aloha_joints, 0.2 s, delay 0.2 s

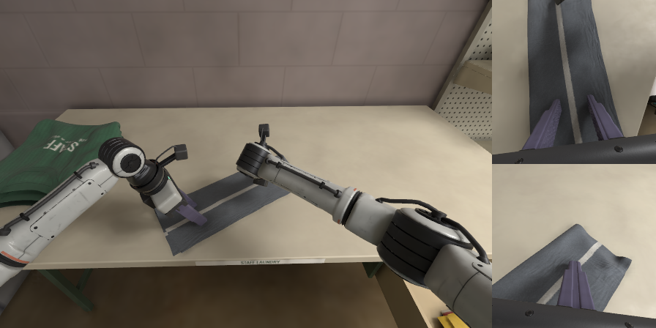R joints 63 2 -71 56 16 -76 77, 701 -82 839, 64 -25 -73, -36 -93 1, 0. L joints 46 32 -45 91 60 -81 -16, 553 131 838, 24 -35 -91, -83 -56 -1, 50. Torso joints 357. Base. Head 0 40. Camera 154 0 1337, 77 0 -64, 0 -100 0
[0.802, 0.558, -0.781, 1.594, 1.041, -1.417, -0.288, 0.39, 1.102, 0.038, -1.246, 0.970, 0.286, -1.320, 1.337, 0.00, 0.357, 0.000, 0.000, 0.000, -0.001, 0.697]

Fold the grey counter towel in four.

[0.743, 0.538, -0.799, 1.747, 0.884, -1.454, 0.054, 0.39, 1.103, 0.078, -1.241, 0.967, 0.356, -1.140, 1.140, 0.00, 0.357, 0.000, 0.000, 0.000, -0.001, 0.694]
